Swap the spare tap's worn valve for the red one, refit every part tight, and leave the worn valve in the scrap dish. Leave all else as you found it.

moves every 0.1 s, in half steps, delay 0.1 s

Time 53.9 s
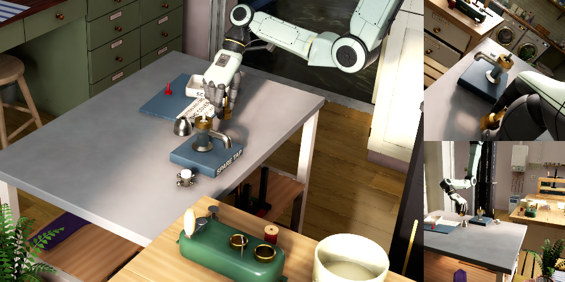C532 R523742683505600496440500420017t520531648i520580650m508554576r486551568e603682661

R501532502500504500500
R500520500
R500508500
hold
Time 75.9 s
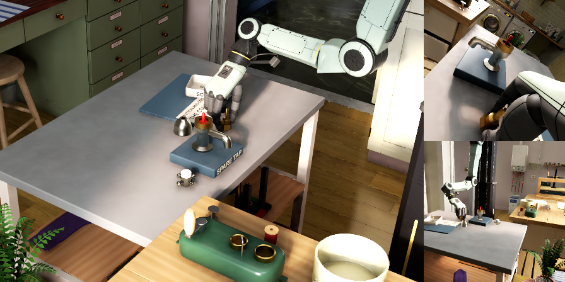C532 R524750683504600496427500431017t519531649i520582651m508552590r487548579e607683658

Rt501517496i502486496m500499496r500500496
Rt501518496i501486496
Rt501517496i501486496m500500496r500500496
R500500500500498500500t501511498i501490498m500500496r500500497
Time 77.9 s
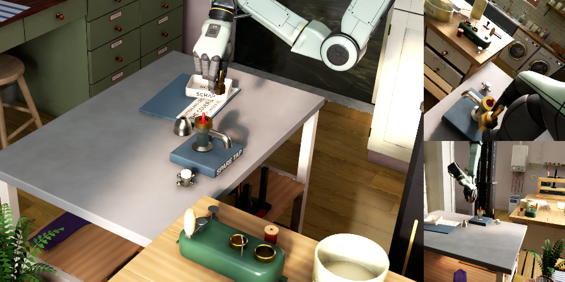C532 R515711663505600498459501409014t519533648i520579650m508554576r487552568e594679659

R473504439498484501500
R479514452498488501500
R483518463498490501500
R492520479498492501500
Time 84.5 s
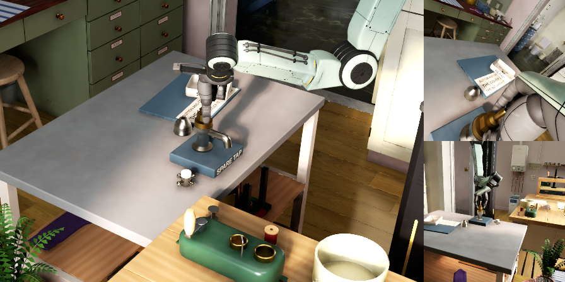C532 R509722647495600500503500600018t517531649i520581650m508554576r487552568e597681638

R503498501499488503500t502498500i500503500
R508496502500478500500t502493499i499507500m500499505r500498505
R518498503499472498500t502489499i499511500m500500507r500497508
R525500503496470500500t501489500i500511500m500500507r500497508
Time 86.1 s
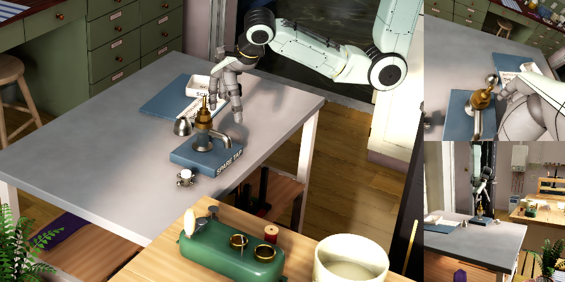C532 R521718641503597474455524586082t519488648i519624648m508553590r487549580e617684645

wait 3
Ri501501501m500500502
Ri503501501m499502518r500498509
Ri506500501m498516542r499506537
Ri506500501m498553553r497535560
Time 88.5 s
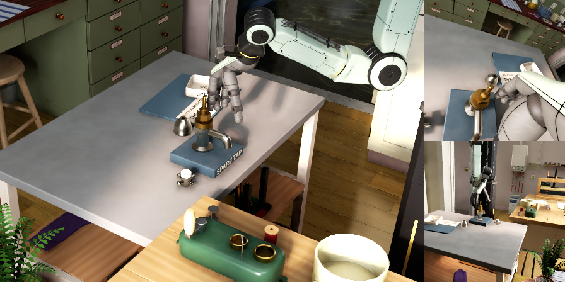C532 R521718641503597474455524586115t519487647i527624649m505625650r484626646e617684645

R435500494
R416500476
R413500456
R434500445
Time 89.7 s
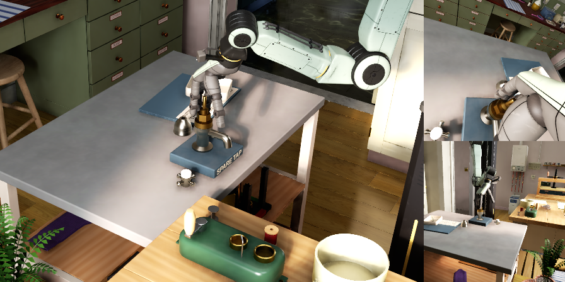C532 R511718635502596474455525586115t519487647i527625649m507631649r484626645e608683642

R546502535r500501500
R500500522i498495501
R447500503i500499500m500501500
R416502476i500502499
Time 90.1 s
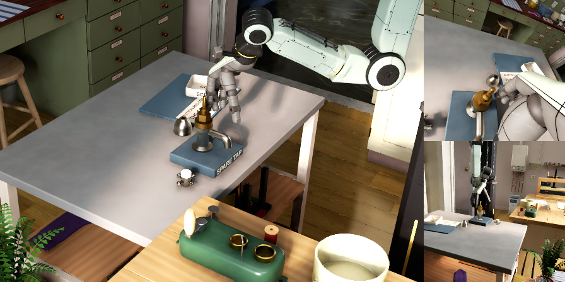C532 R519718641502596473456525586115t519487647i527624650m505625650r483626646e614684644

R410502456
R434498445
R468496447
R510496475
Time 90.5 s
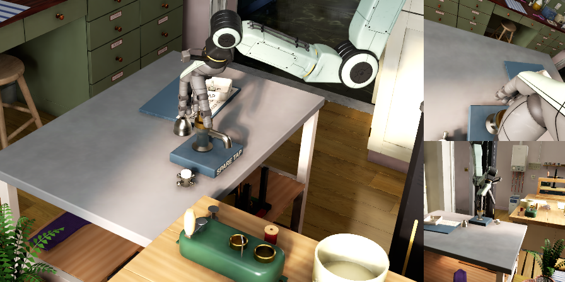C532 R501718633504596474456525586115t519487647i527620651m505626650r484627646e597681640

R539498506
R551500524
R553502530r498497501
R556502528r497493502
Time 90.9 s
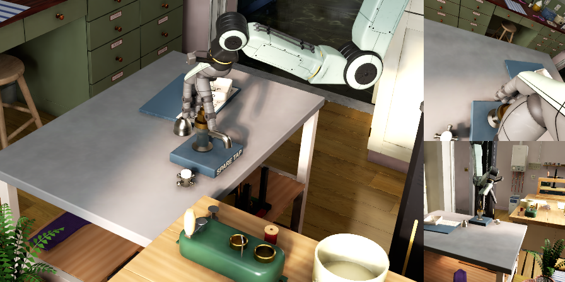C532 R506718632503597474455524586115t519487647i527620651m505626650r486632644e602682641

R559502529m498497501
R557502533m498494501r500499500
R548502534r501501499
R500502519m500499500
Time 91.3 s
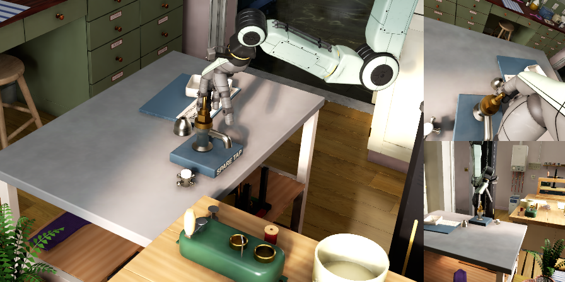C532 R517718639502597474455524586115t519487647i529627648m505626650r483625646e613684644

R449500502r500501500
R417500477m501501500
R410502456
R434500445
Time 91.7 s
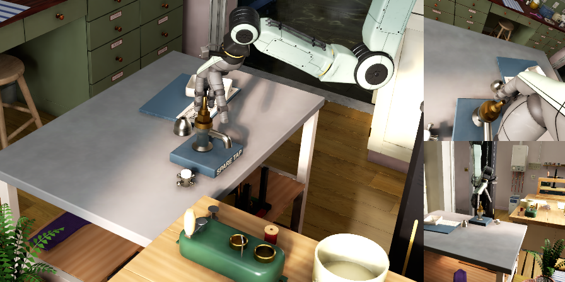C532 R509718639503596473456525586115t519487647i527621650m505625650r484627645e605683643

R468498447
R510496475
R539498506
R549500525
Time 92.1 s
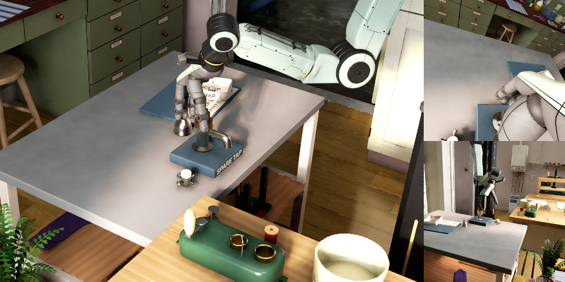C532 R501718630503597474456525586115t519487647i527621650m505626650r484626646e597681639

R553502530
R556502528r498494502
R558502527
R557502533m498494501r500499500
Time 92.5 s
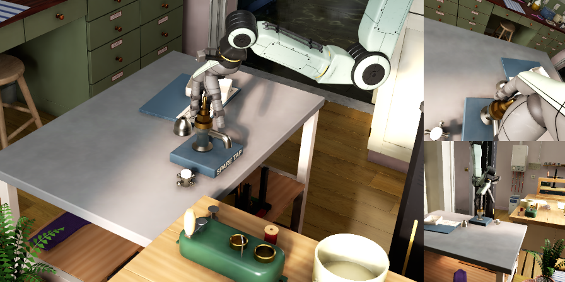C532 R511718635502596474455524586115t519487647i528622650m507631649r484627646e607683642

R553502535
R535502521m500499500
Ri500503499r500501500
Rm500501500
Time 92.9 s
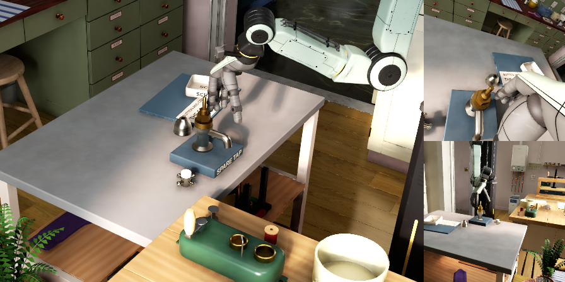C532 R521718641502596473456525586115t519487647i527621650m505625650r484626646e617684645

hold
hold
hold
R504498502
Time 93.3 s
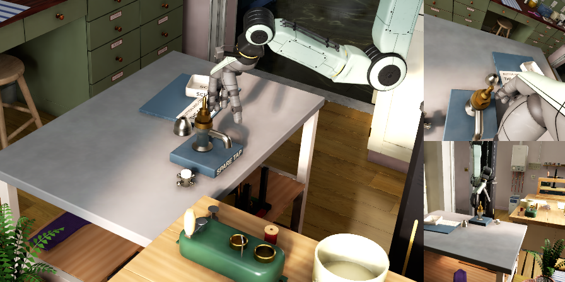C532 R521718641503596474456525586115t519487647i527623650m505626650r484627646e617684645

hold
hold
hold
hold
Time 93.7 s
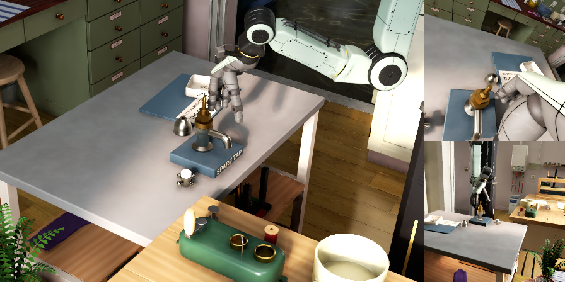C532 R521718642503596474456525586115t519487647i527623650m505626650r484627646e617684645

hold
hold
hold
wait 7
R468500499
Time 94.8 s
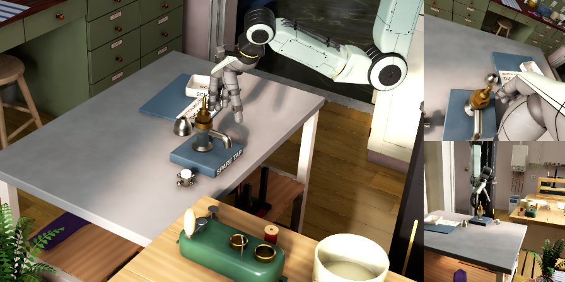C532 R521718642503596474456525586115t519487647i527623650m505626650r484627646e617684645

R436500493
R416500476
R411500457
R434498445
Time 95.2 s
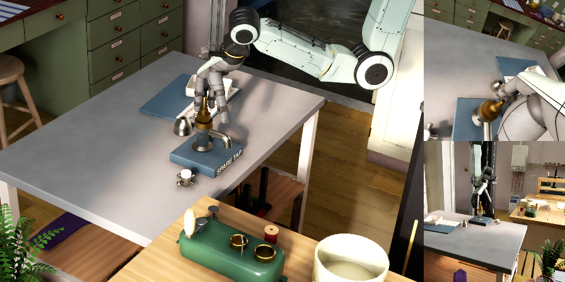C532 R510718639503596473456525586115t519487647i527623650m505626650r484627646e606683643

R468498447
R508498476
R538498507
R551500524
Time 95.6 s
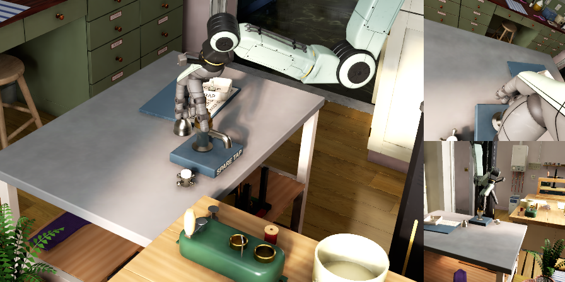C532 R501718630503597474456525586115t519487647i527623650m505626650r484627646e597681639

R554502529
R556500528r498494501
R558500527m498496501
R555502531m498494501r500499500
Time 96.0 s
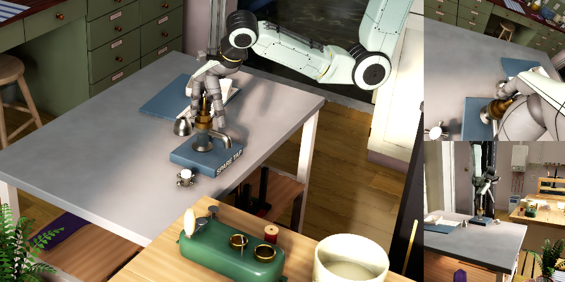C532 R512718636502596474455524586115t519487647i528624650m506631649r484626645e608683643

R545502533r500501500
R500500522i498497501m500499500
R449500502i500501500m501501500
R416502476
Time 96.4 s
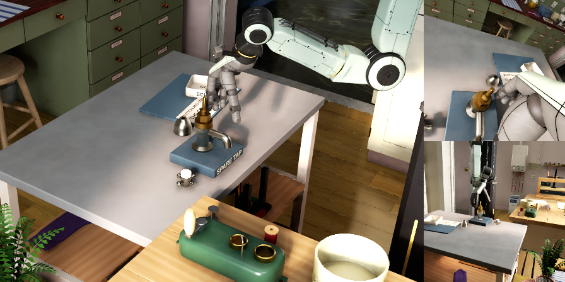C532 R519718642502596473456525586115t519487647i527623650m505625650r484626645e614684644

R410502456m500501500
R434498445i500501500
R468496447
R510498475
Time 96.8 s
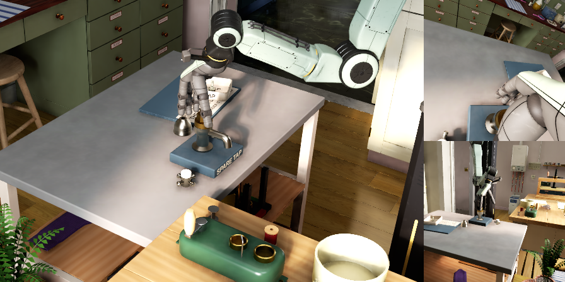C532 R501718633504596474456525586115t519487647i527625649m505626650r484626645e597681640

R540500507
R549500525
R554502529
R556502528r497494502
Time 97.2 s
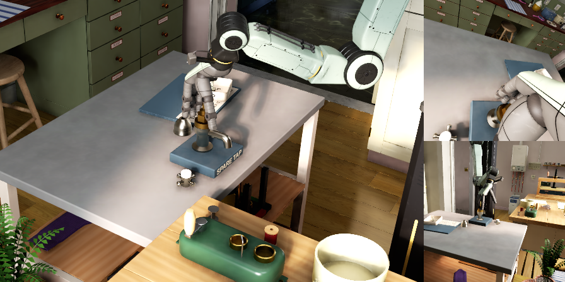C532 R506718632503597474456524586115t519487647i527624650m505626650r486631644e602682641

R559502529r499497501
R555500531m498494501r500499500
R545502533m500498500r501501500
R499500520i498497501
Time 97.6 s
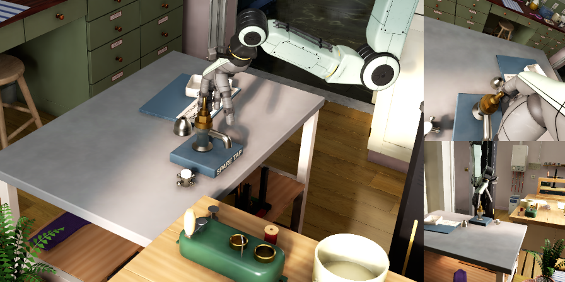C532 R517718639502596474456524586115t519487647i528628648m505626650r483625646e614684644

R447500503
R417502477i500501500
R410502456i501501500
R433498443
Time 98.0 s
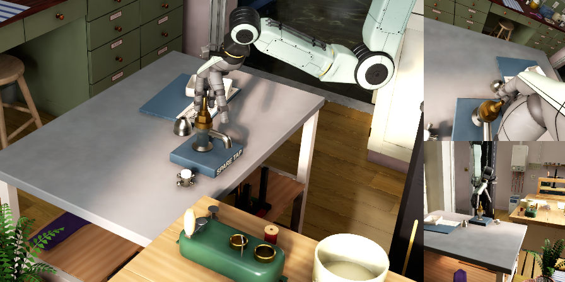C532 R510718639503596473456525586115t519487647i527624649m505625650r484627646e606683643

R468496447
R511496476
R540498507
R551500524
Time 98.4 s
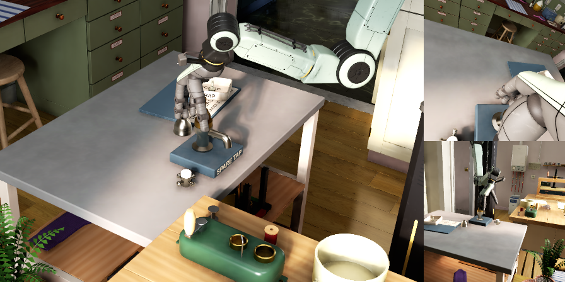C532 R501718630503597474456525586115t519487647i527624650m505625650r484627646e597681639

R554502529r497497501
R556502528r497494501
R558502527
R555502531m498494501
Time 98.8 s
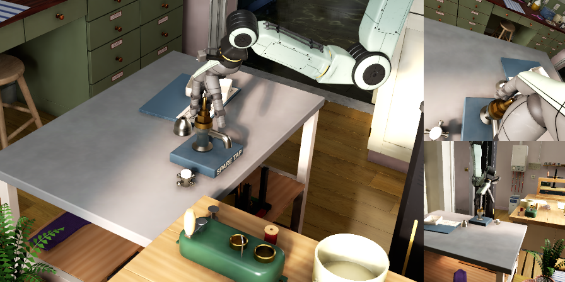C532 R512718636502596474455524586115t519487647i528624649m507630649r484626645e608683643

R550502534i497497501r501501500
R531500523i497496501m500500501
Ri499500500m500501500
hold
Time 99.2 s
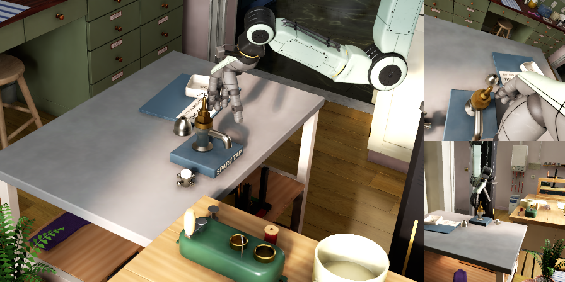C532 R521718642502596473456525586115t519487647i527624649m505625650r484626645e617684645

Ri501503499
hold
hold
hold
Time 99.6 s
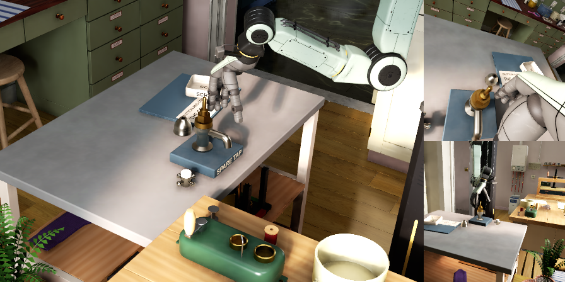C532 R521718641503596474456525586115t519487647i527623650m505626650r484627645e617684645

hold
hold
hold
hold
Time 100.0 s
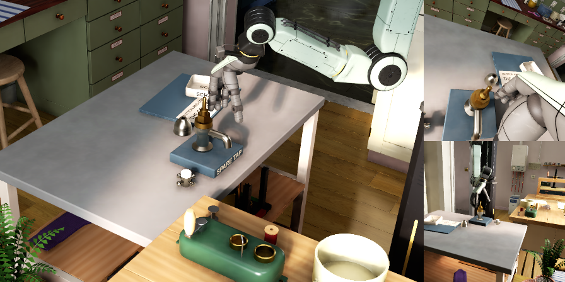C532 R521718642503596474456525586115t519487647i527623650m505626650r484627645e617684645

hold
hold
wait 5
Ri499503499m500497500
Ri497503499m500477497r499484502
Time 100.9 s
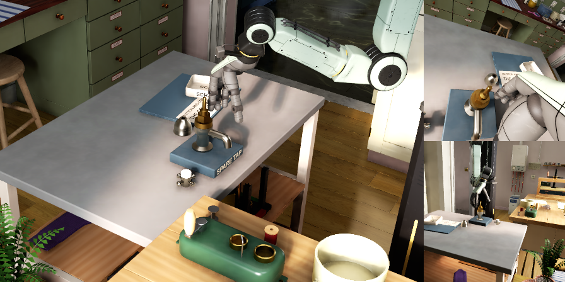C532 R521718642503596474456525586115t519487647i527623650m505626650r484627645e617684645

Ri495502499m501445480r500446490
Ri494500499m502436452r502429462
Rm503457448r503446441
Rm502484465r503478452
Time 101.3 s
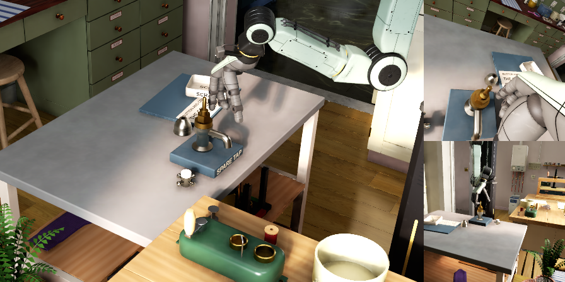C532 R521718642503596474456525586090t519487647i522625649m506568626r484570632e617684645

Rm501497486
Rr500499492
Rm500500498r500501495
Rr500501496
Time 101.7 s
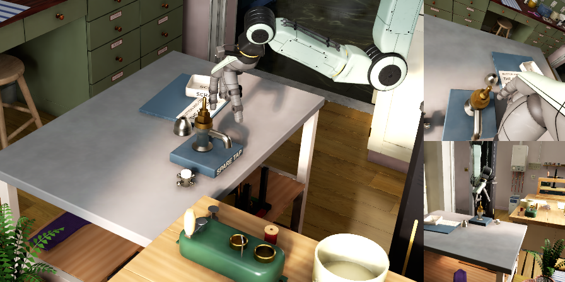C532 R521718642503596474456525586082t519487647i520625648m508552591r487548584e617684645

hold
hold
hold
R501502509503484501500t500504501i499496501
R501504516503470501500t500509501i499489502
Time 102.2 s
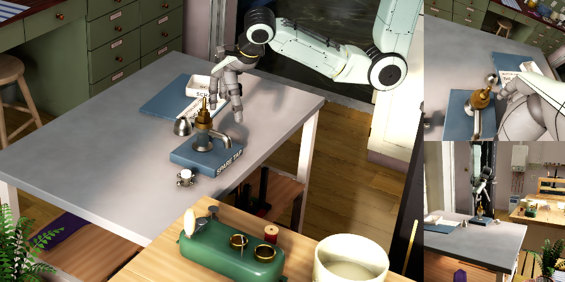C532 R521718642503596474456525586082t519487647i520625648m508553590r487549580e617684645

R499504520504466502500t500511501i500487502
R497504521505464504500t500511500i500488500
R497506521505464504500t500510500i500489500
R493506519505466504500t500510500i500490500
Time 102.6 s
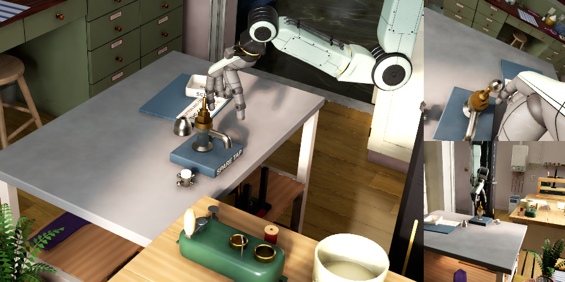C532 R521719646508597478435522573063t519499649i519610650m508552590r487549580e621685645

R489506519503466505500t500511500i500490500
R487508518504466507500t500511500i500490500
R486508516504466507500t500511500i500489500
R484506515504466507500t500510500i500490500
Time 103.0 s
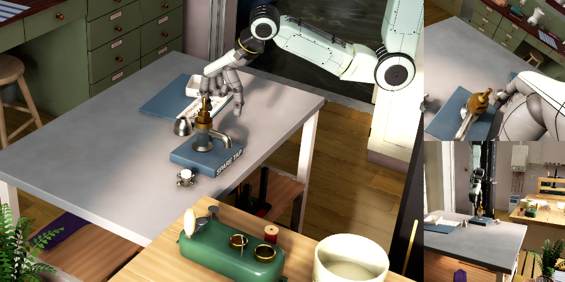C532 R519721650510598484417517554043t519513649i519597650m508552590r487549580e623685646

R480504510505466508500t500509500i500495500
R478506507504466510500t500503500i500496500
R479506504503466508500t500503500i500498500
R481504503503466508500t501503499i501495499
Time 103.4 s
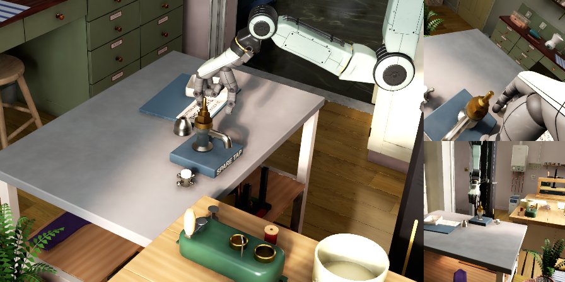C532 R515722653508599490405511530028t519523649i519588650m508552589r487549580e623685646

R481504500503466508500t501516497i502483496m500500497r500500497
R481504496501466509500t501500500i500499500m499500500r500499500
R481502493500466507500t500496501i499506501m500500501r500500501
R486502493499466506500
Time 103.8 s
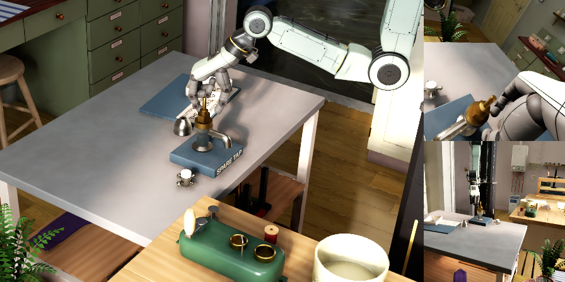C532 R510723653504600493400505504013t520533647i521578648m508552588r487548578e621685646

R489500490500466504500
R491500489500466504500
R492500488499466503500
R495502489498466501500
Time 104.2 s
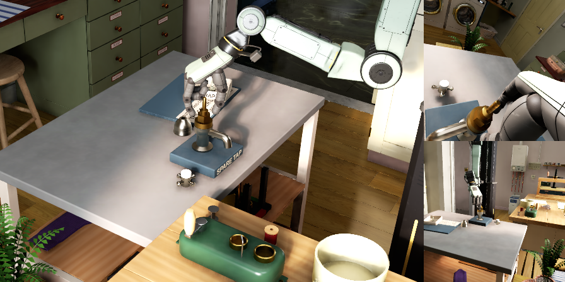C532 R507723651502600495403501477025t520525649i520587650m508552589r487549580e616684647

R496500490498466501500
R501500490500466500500
R502498492500466500500
R503498493499466498500
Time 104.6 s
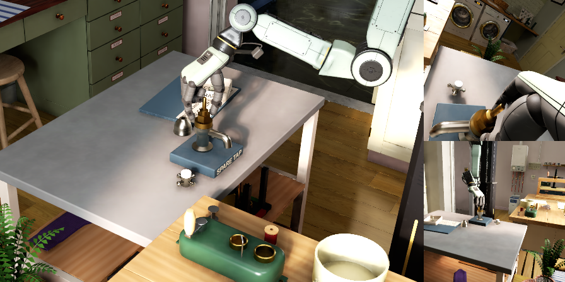C532 R507723649503600495412500452025t520525649i520587650m508552589r487549580e611684649

R501500494499464498500
R501500494500464500500
R502500496500466500500
R502500496499466498500
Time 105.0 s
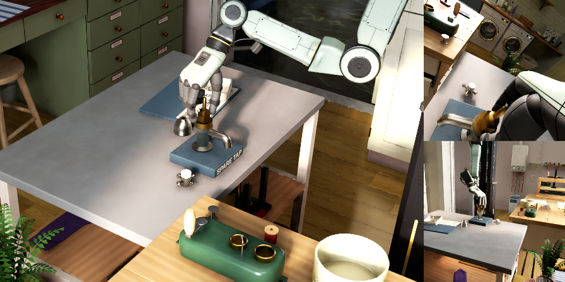C532 R507723647504600496429500430025t520525649i520587650m508552589r487549580e604683651

R501498497499466498500
R502500499500468500500
R500500500500480500500
hold
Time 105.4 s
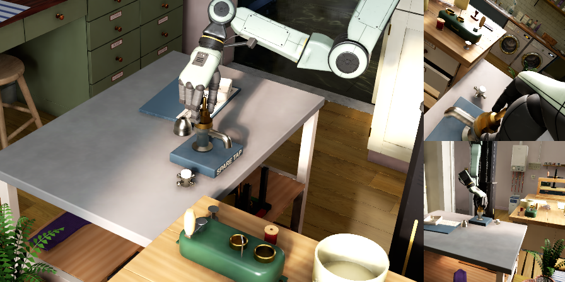C532 R508723647505600497449500414025t520525649i520587650m508552589r487549580e597681653

hold
hold
hold
hold
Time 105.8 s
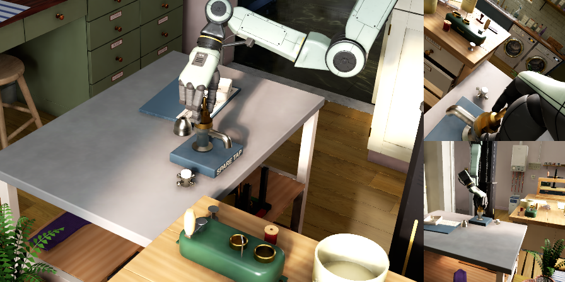C532 R508723647505600497452500412025t520525649i520587650m508552589r487549580e596681654

R499502498
hold
hold
hold
Rt500504500i500498500
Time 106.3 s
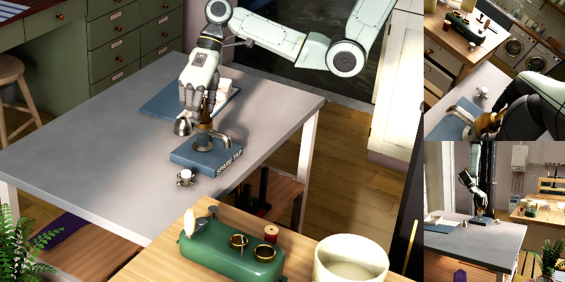C532 R507723647505600497452500412025t520525649i520587650m508552589r487549580e596681653

Rt500506500i500496500
hold
Rt499504500i500496500
R500500500500502500500t499504500i500496500
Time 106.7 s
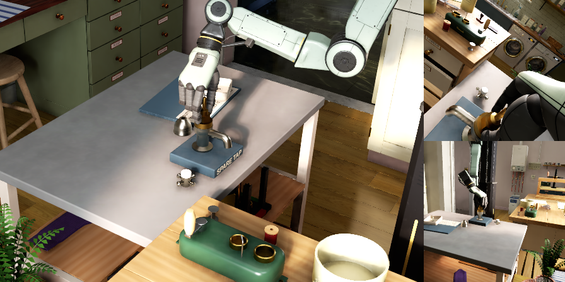C532 R507723647505600497452500412018t520530649i520583650m508552589r487549580e596681653

Rt500499500i500496500
Rt500501500i500501500
R499500498500502500500t502522494i503480494m500500498r500500498
R500500500500504500500t505544482i507460483m500499496r500500496
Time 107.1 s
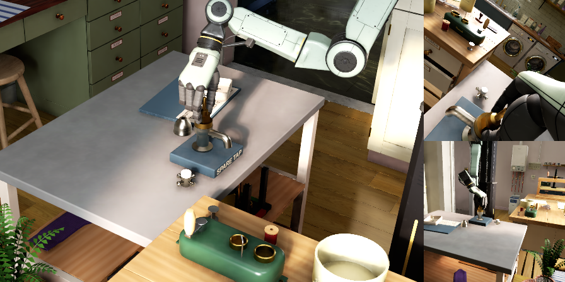C532 R507723647505600497451500413017t519531649i520581650m508552589r487549580e596681653

R500498500500508500500t508556470i511449471
R500498500500522500500m500500496r500500496
R500498500500540500500t509555470i510448470m500500496r500500497
R499498498500560500500t509554471m500500496r500500497
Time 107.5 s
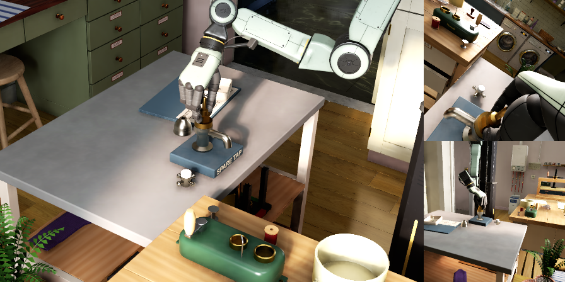C532 R508724647505600497440500420012t519535648i521580649m508552584r487549575e599682653

R499498498501574502500m500500496r500500497
R499498498501574502500
R497498499501570502500m500500496r500501497
R497498499501566502500
